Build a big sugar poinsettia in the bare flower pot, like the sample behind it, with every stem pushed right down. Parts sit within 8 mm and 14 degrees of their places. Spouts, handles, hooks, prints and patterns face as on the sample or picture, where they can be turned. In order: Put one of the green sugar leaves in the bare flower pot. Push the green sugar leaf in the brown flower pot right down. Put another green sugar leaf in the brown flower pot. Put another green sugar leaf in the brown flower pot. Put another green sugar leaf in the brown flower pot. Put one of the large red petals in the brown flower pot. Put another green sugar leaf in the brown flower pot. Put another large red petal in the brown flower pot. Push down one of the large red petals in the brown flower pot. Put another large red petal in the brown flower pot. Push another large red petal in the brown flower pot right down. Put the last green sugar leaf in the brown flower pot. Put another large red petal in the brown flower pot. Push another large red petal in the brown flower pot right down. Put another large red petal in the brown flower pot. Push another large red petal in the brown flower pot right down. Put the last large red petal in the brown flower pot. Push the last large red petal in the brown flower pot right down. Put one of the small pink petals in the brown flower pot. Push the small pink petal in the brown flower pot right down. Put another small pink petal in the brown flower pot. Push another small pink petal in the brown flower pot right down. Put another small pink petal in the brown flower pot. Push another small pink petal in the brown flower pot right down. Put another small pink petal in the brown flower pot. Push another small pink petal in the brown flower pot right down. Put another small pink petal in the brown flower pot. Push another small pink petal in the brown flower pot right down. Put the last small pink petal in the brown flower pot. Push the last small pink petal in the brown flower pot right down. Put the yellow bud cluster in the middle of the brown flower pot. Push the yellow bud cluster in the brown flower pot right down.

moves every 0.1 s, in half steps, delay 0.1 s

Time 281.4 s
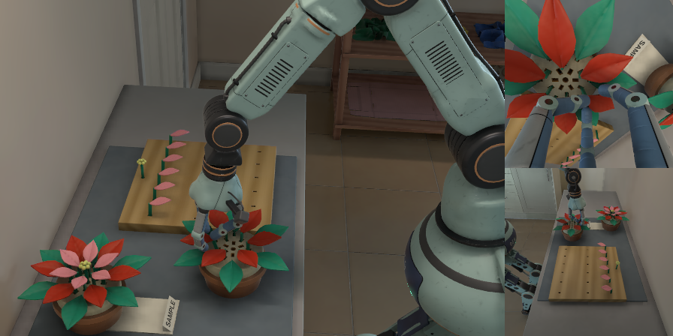C536 R487714494489599500401489497023t500493640i525511648m477509648e552589499

R496488501499502496500t500464505i504506499m494508499
R491494501500502494500t500490501
R490498503500502494500t500504499
R491500501500502494500t500509499
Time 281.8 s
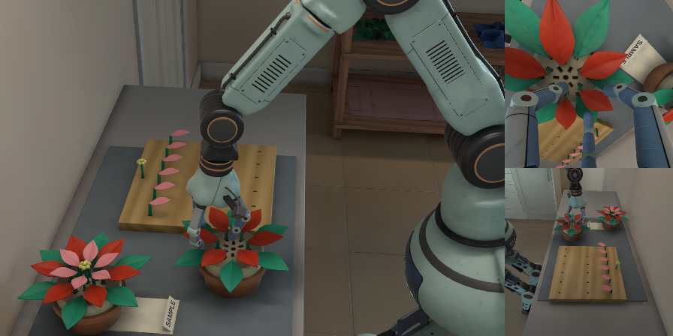C536 R486712494492600500400492498058t500456647i529517647m471517646e552589499

R491500501500502494500t500506499
R491500501500502494500t500503500
R491500501500504494500
R491500501500504494500
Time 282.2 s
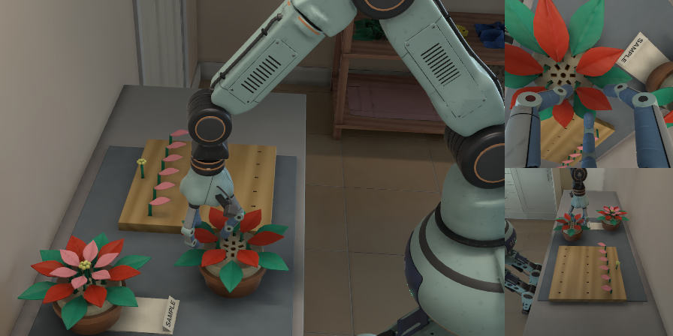C536 R484712495497600501400497500053t500465646i529517647m470517647e550591499

R492500499500502494500
R492500499500502494500
R491504501498502493500
R491504501498502493500
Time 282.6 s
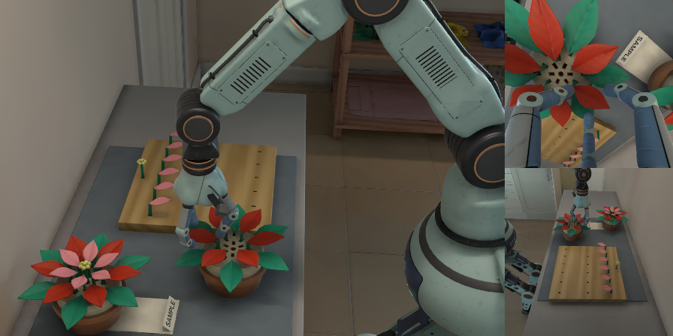C536 R482712495501600501400501502052t500466646i529517647m470517647e547593499

hold
hold
R500500500
hold
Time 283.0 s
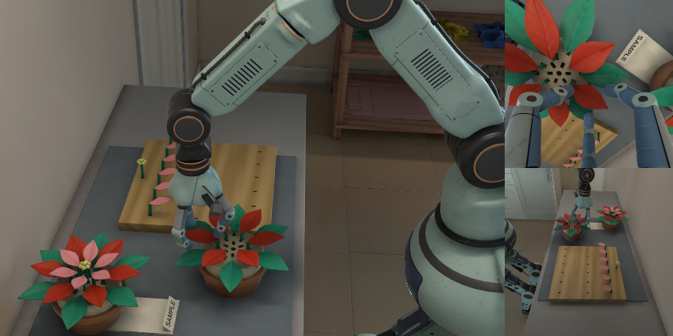C536 R481712495505600500400505503052t500466646i529517647m470517647e545595499

hold
hold
R501504498
R501508498
R500510500
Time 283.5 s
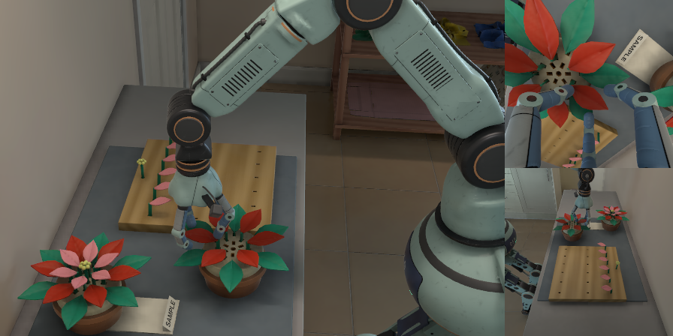C536 R481713495505600500400505503052t500466646i529517647m470517647e545595499

R500508500
R499508502
R497512501
R496512501
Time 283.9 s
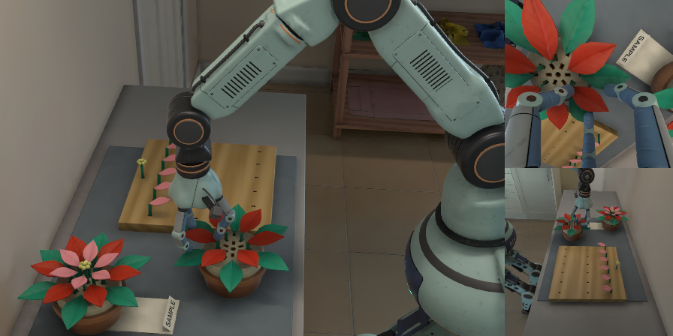C536 R481714495505600500400505503052t500466646i529517647m470517647e544595499

R493512502t500500501
R496514501
R500514500
R502516501t500502501
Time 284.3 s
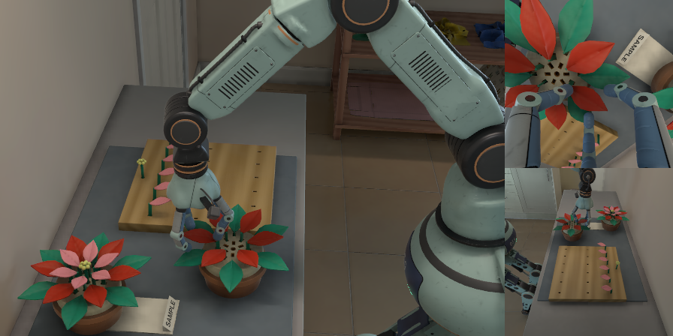C536 R481714495506600500400506503053t500465646i529517647m470517647e543596499

R497516501t500502501
R496516501
R493516502
hold
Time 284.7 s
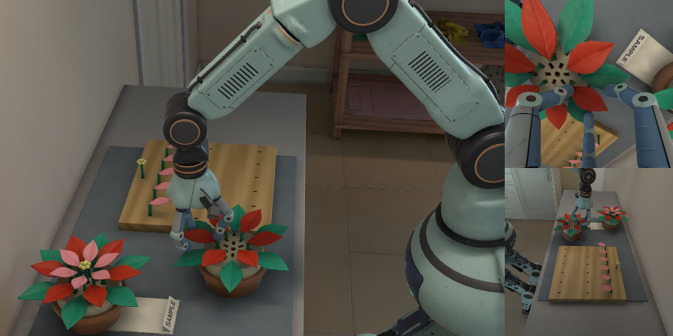C536 R481714495507600500400507503053t500465646i529517647m470517647e543597499

R496516501t500502501
hold
hold
R502516501t500503501
R506516500
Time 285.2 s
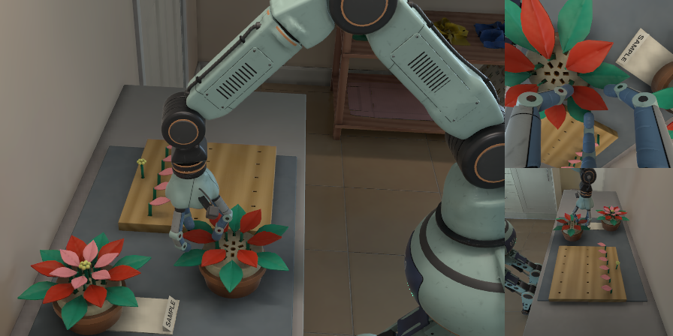C536 R480714495507600500400507503053t500465647i529517647m470517647e543597499

R506518500
R504518499
R498518499t500498501
R491514501
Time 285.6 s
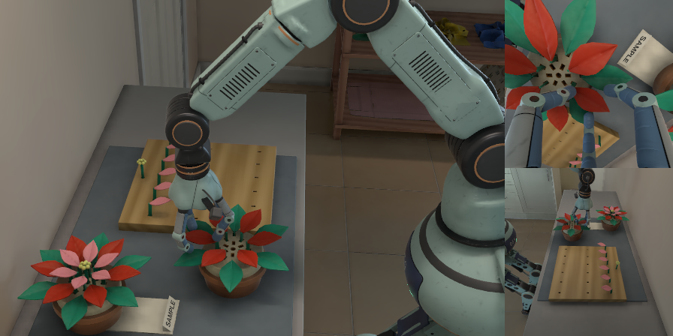C536 R482714495506600500400506503050t500469646i529517647m470517647e543596499

R491512501t500497501
R491512501
R498512499
R506514500
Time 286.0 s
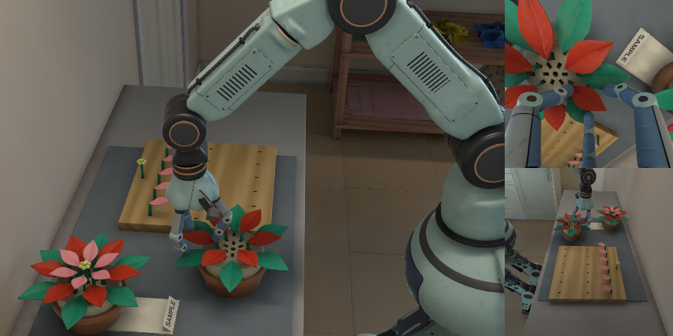C536 R480715495506600500400506503053t500465647i529517647m470517647e542597499

R508514501
hold
R498512499
R494510500
